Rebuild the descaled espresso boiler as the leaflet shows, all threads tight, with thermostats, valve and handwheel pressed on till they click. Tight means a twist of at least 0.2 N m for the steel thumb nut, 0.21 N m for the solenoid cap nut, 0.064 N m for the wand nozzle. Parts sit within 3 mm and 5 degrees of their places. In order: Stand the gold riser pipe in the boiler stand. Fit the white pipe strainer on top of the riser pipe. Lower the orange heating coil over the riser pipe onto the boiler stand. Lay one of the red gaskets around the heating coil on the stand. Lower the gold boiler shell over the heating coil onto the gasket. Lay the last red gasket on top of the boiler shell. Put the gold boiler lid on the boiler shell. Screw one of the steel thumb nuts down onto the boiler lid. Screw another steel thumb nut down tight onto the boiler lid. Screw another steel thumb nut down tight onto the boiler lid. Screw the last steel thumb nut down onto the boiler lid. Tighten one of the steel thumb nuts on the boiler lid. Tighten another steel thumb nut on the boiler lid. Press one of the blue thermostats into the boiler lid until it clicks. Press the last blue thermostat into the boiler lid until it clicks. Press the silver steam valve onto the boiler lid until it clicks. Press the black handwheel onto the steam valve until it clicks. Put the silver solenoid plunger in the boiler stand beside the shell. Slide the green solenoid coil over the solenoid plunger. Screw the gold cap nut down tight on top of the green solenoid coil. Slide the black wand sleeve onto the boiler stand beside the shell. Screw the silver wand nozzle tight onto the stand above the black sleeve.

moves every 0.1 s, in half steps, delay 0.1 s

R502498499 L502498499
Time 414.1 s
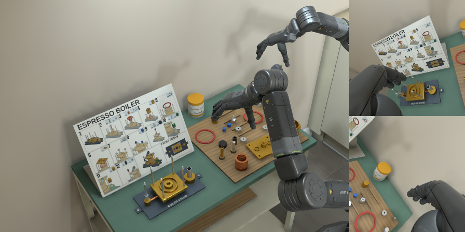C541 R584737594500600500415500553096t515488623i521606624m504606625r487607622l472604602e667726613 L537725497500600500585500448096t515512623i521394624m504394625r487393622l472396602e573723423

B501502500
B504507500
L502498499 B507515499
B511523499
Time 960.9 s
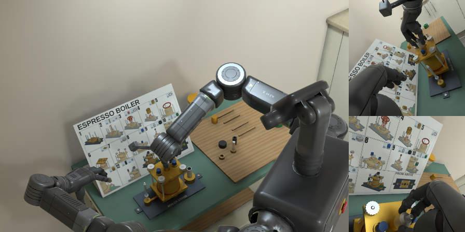C541 R479775501497600503510497599012t513533623i525562625m502558625r490543556l478542551e536705521 L422767464519596521439528426096t515512623i521394624m504394625r487393622l472396602e460733397

hold
Rt504520493i498491497m502490495
Rt500500499i500499500m500499500
Rt500499500i500501500m500501500
Rt500499500i500502500m499502500
Rt500500499i500502500
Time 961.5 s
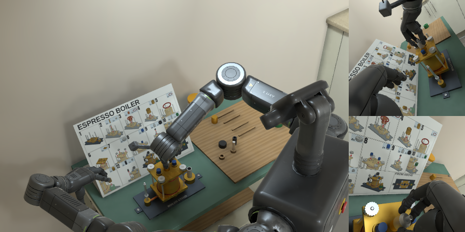C541 R479775501497600504510497599018t512529624i525563625m502560625r490543556l478542551e537705521 L422767464519596521439528426096t515512623i521394624m504394625r487393622l472396602e460733397

Rt500500499i500503500m499503500
Rt501495500i500506500m501508500r500498503l501498502
Rt502495501i499504500m502507500r500499503l500499503
R503498499t503496501m503505500r500498507l501498506
Rt502499501m503502500r500500504
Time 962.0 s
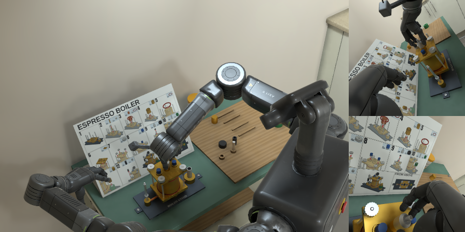C541 R479775501497600504510497599029t514525624i524569625m503567625r490542559l478540554e537705521 L422767464519596521439528426096t515512623i521394624m504394625r487393622l472396602e460733397

Rm503501500r500500502l500500503
Rr500500502l500500502
hold
Rr500500502
Rr500500502l501500501
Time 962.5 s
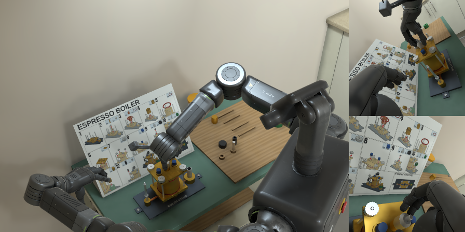C541 R479775501497600504510497599030t515524624i524569625m506568625r490541564l478539559e536705521 L422767464519596521439528426096t515512623i521394624m504394625r487393622l472396602e460733397

R503496502t500497500i500503501m500503500
R503482502t500492500i500508501m500508500r500499501
R503462502t500493500m500508500r500499501e504472498
R504434500
R510422506
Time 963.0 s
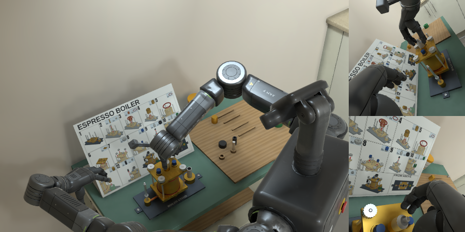C541 R479772502497600504510497599042t515518624i524575626m506575625r490540566l479539559e537702521 L422767464519596521439528426096t515512623i521394624m504394625r487393622l472396602e460733397

R532454529
R552500555498502499500e546474540
R564536569e555488549
R569548569498502499500e557506553
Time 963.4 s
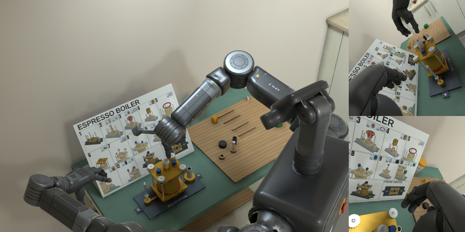C541 R484764507497600503510497599045t515517624i524577626m506577625r490540566l479539559e544695526 L422767463519596521439528426096t515512623i521394624m504394625r487393622l472396602e460733397

R568558566e555520552
R565556567498502499500
R565554567e563538552
R567554568e566542547
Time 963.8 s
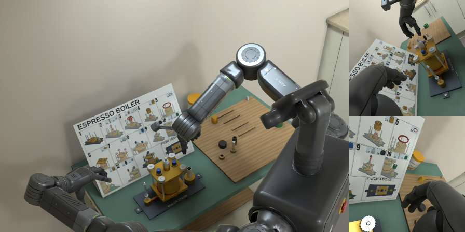C541 R498775521497600502511498599045t515517624i524577626m506577625r490540566l479539559e556698537 L423767464519596521439528426096t515512623i521394624m504394625r487393622l472396602e460733397

R567558568499502497500e568536543
R567556568e565528535
R565556567e566526530 Le503496502
R564552566500502500500e574532528
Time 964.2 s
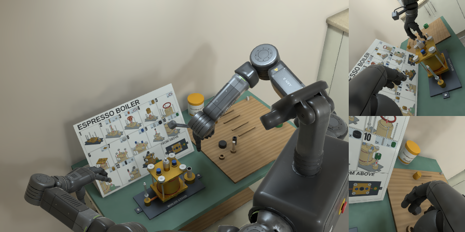C541 R511787535499600501513499599045t515517624i524577626m506577625r490540566l479539559e569705546 L423768464519596521439528426096t515512623i521394624m504394625r487393622l472396602e459734396

R565554564498502499500e576546525 Le504494505
R566556565e578550521
R563554563499502497500
R553540556 L500492500502500501500
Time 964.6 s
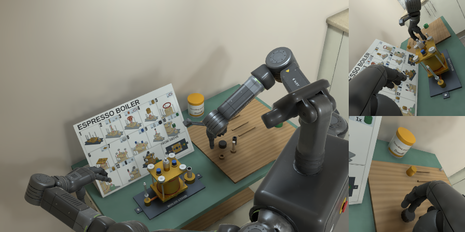C541 R525799549500600500513500599045t515517624i524577626m506577625r490540566l479539559e585714551 L423768464519596521439528426096t515512623i521394624m504394625r487393622l472396602e460733397

R542532540e544522504
R527522525e531524502
R512510511e518518501 L502498497
R505502503
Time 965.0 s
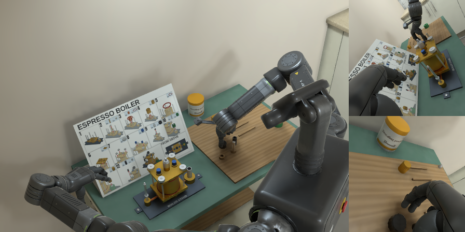C541 R533806558500600500514500599045t515517624i524577626m506577625r490540566l479539559e595718552 L423767464518596522439528426096t515512623i521394624m504394625r487393622l472396602e460733397

hold
hold
hold
hold
hold
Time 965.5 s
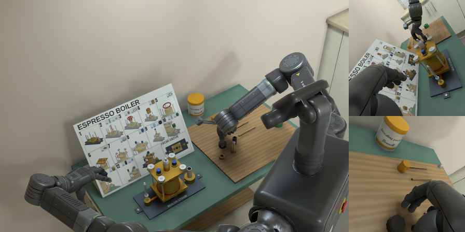C541 R534807559500600500514500599045t515517624i524577626m506577625r490540566l479539559e596719552 L423767464518596522439528426096t515512623i521394624m504394625r487393622l472396602e460733397

R498498496
hold
hold
R502496497
hold
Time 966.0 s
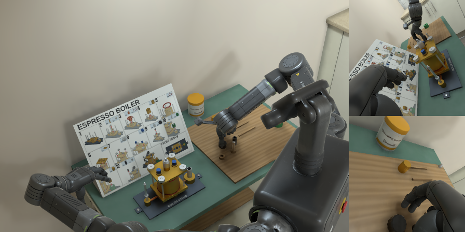C541 R534807559500600500514500599045t515517624i524577626m506577625r490540566l479539559e596720552 L423767464518596521439528426096t515512623i521394624m504394625r487393622l472396602e460733397

hold
R501510498
R503522499500502500500
R503526499
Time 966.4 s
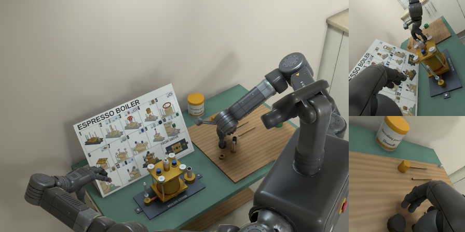C541 R534807558500600500514500599045t515517624i524577626m506577625r490540566l479539559e596720552 L423767464518596522439528426096t515512623i521394624m504394625r487393622l472396602e460733397

R503522499
R501512498
hold
hold
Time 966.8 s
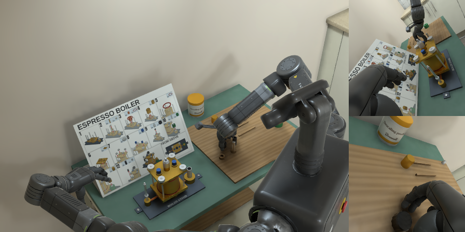C541 R534812558500600500515500599045t515517624i524577626m506577625r490540566l479539559e595722552 L423767464518596521439528426096t515512623i521394624m504394625r487393622l472396602e460733397

hold
Rt500507500i500494500m500495500
hold
Rt500506500i500493500m500495500
Rt500505500i500493500m500495500
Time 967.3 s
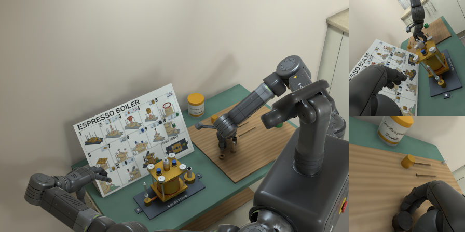C541 R534812558500600500515500599035t515523625i524571626m506573625r490540566l479539559e594722552 L423767464518596521439528426096t515512623i521394624m504394625r487393622l472396602e460733397

Rt500504500i500493500m500495500
Rt500499500i500498499m500495500
Rt500502499i499496499m500499499
Rt501509498i499495499m500498499r500500499l500500499
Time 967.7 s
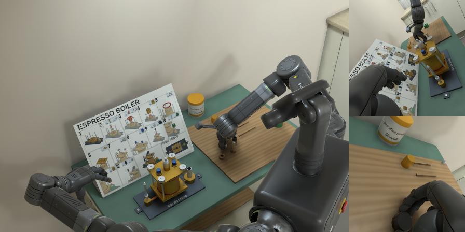C541 R534812558500600500515500599030t515523625i524567626m506568626r490540566l479539559e594722552 L423767464518596521439528426096t515512623i521394624m504394625r487393622l472396602e460733397

Rt501515497i499493499m500497499r500500497l500500497
Rt502517496i499492498m500494498
R501490498i499491497r500500497
R501478498i498490497r500500497l501501498
